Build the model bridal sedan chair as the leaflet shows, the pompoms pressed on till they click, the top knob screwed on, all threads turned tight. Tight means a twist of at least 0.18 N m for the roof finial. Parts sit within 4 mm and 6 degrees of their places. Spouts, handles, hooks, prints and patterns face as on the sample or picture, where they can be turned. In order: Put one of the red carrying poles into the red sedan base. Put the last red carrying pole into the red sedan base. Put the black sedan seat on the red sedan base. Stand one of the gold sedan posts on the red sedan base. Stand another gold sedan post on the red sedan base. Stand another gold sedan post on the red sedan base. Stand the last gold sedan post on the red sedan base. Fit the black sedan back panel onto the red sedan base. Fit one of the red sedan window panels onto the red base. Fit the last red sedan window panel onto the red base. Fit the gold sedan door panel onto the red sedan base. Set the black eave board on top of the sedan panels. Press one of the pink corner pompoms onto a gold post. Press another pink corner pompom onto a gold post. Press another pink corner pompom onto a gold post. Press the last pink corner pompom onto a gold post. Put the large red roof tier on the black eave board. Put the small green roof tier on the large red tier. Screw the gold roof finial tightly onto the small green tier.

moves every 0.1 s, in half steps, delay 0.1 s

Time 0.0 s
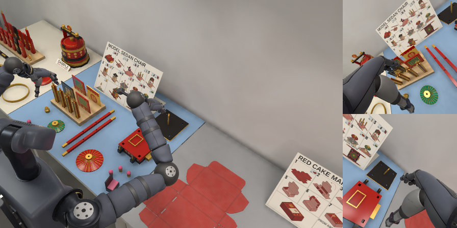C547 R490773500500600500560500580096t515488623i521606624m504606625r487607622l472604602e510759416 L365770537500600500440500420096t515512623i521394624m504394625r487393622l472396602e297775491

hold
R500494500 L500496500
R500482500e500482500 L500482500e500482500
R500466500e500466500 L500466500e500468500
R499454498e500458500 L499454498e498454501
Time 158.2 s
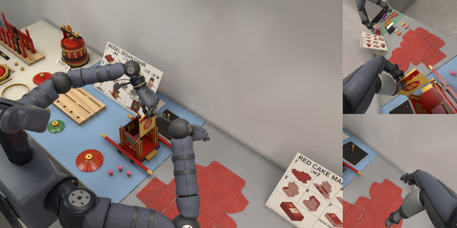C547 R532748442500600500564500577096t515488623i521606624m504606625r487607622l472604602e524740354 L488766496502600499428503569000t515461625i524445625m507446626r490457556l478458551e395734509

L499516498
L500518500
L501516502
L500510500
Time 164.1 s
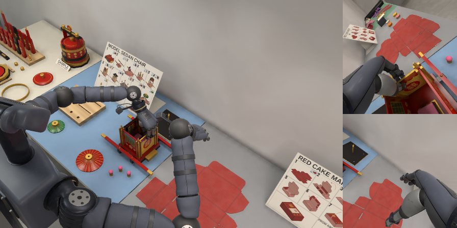C547 R532748442500600500564500577096t515488623i521606624m504606625r487607622l472604602e524740354 L487803497502600499429502570005t515464625i524443626m506444626r490459560l479460555e394752506

Lt500507500i500493500m500492500r500500502l500500502
Lt500506499i500496499m500493499r500501503l500501502
Lt500503499m500496499r500501503l500501503
Lr500500502l500500502
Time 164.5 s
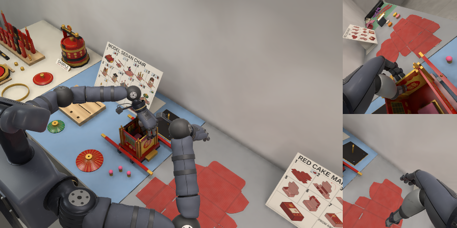C547 R532748442500600500564500577096t515488623i521606624m504606625r487607622l472604602e524740354 L488803497502600499429502570019t515470625i524436625m506436626r490460563l479461557e394752506

L500498500r500500502
L500486500r500500502l500500502
L500470500
L498456501
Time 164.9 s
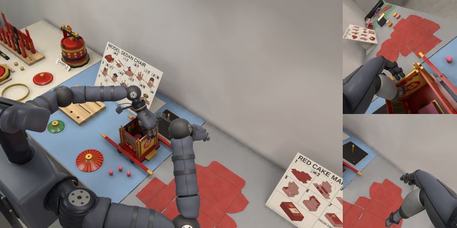C547 R532748442500600500564500577096t515488623i521606624m504606625r487607622l472604602e524740354 L488800497502600499429502570019t515470624i524436625m507436625r490460565l478461559e394751506

L500450500
L500454500e500474506
L500464500e502474506
L500478500
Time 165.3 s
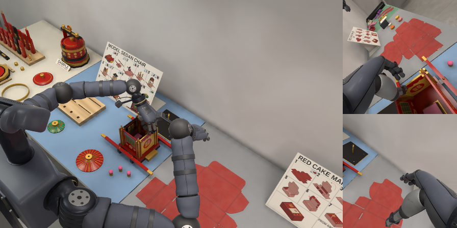C547 R532748442500600500564500577096t515488623i521606624m504606625r487607622l472604602e524740354 L488791497502600500429502570019t515470624i524436625m507436625r490460566l478461560e394745508

L500492500
hold
hold
hold
B500500492
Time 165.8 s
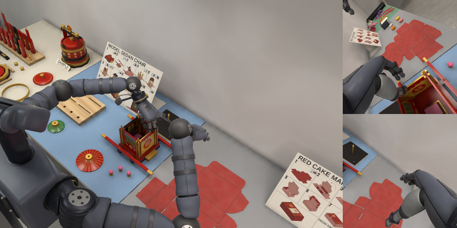C547 R532748442500600500564500577096t515488623i521606624m504606625r487607622l472604602e524740354 L488789497502600499429502570019t515470624i524436625m507436625r490460566l478461560e394745508

B500500478
R501500498 L501500498500502500500 B500500462
R502500493 B500500448
R504500493 B500500438
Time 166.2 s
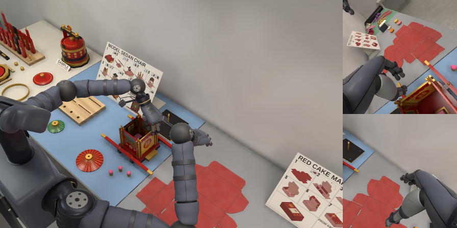C547 R536748431500600499570500571096t515488623i521606624m504606625r487607622l472604602e520740340 L496789489503600499435502576019t515470624i524436625m507436625r490460566l478461560e407745506

L501498496 B500500433
B500500432
B500500435
B500500443
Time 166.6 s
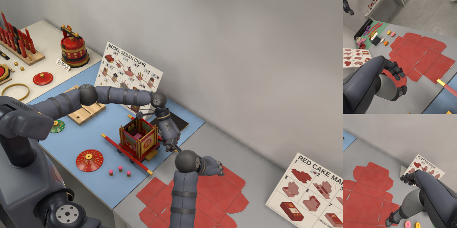C547 R542748399500600500583500556096t515488623i521606624m504606625r487607622l472604602e508740314 L515789464502600499452502588019t515470624i524436625m507436625r490460566l478461560e431745500

B500500455
L499500502 B500500469
R497500505 B500500485
R498500507 L498500507
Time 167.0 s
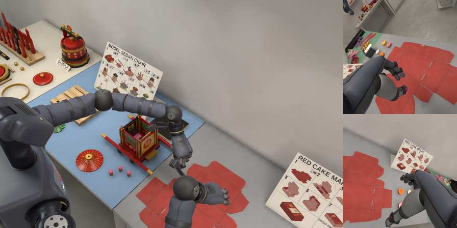C547 R543748379500600500589500545096t515488623i521606624m504606625r487607622l472604602e500740302 L524789447502600499464502593019t515470624i524436625m507436625r490460566l478461560e442745495

hold
hold
hold
hold
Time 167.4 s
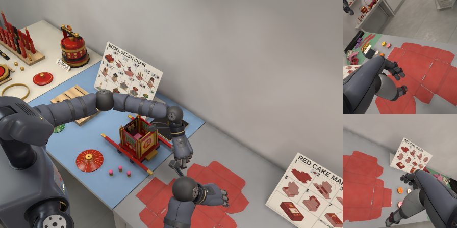C547 R543748380500600500589500545096t515488623i521606624m504606625r487607622l472604602e500740302 L523789449502600498464502593019t515470624i524436625m507436625r490460566l478461560e442745495

Li500499501
Lt500506502i500492503m499505496
Lt500520503i497477503m498517482
Lt500533500i496467499m499519466
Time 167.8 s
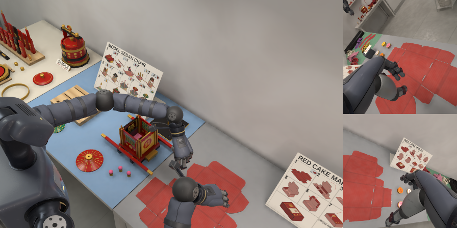C547 R543748380500600500589500545096t515488623i521606624m504606625r487607622l472604602e500740302 L523789448502600498464502593025t515474626i524430627m505440622r490460566l478461560e442745495

Lt501533497i493470496m502513458
Lt501522496i494482496m501502472
Lm500500487
Lt500504499m500500496
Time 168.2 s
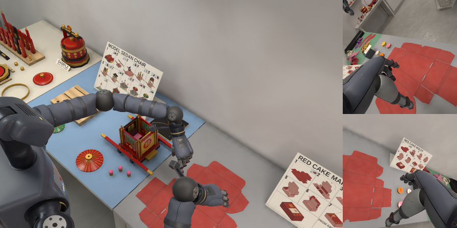C547 R543748380500600500589500545096t515488623i521606624m504606625r487607622l472604602e500740302 L524789448502600498464502593069t515510624i516395624m506456577r490460566l478461560e442745495

hold
hold
hold
L499502517500492500500t500496501i500504501
L496506538500482500500t500488501i500512501
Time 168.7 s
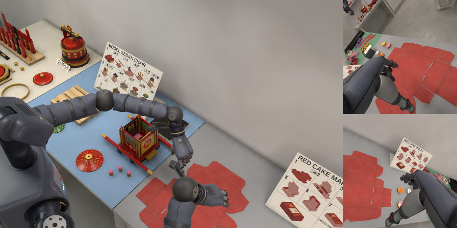C547 R543748380500600500589500545096t515488623i521606624m504606625r487607622l472604602e500740302 L524789449502600498463502593071t515512623i516396624m506457575r490460566l478461560e441745496

L495508555500472500500t500488501i500512501
L494510566500466500500t500489499i500508498
L493512571500464500500t500490493i500509489
L493512571500464500500t500487485i500512482
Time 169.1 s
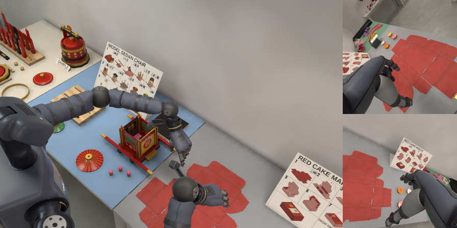C547 R543748380500600500589500545096t515488623i521606624m504606625r487607622l472604602e500740302 L522791462502600499443502582048t516497624i516411625m506457575r490460566l478461560e433746504

L493510571500464500500t500489484i500510485e462492536
L493510571501464502500t501489489i501509493
L495510570500464500500t500497498i500499501m500500499
L495512570500464500500t500496498i500503499m500500497r500500498l501499498
